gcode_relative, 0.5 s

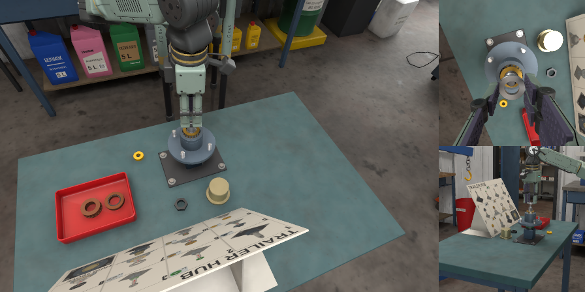R 705 -64 208, 1 -1 -100, 100 -3 1, 34. Base. Camera 1107 -88 642, -57 14 -81, 15 99 7

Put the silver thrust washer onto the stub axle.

G91 G1 X-1.6 Y1.3 Z-3.2 A-0.1 B-0.1 C0.7 S24.5
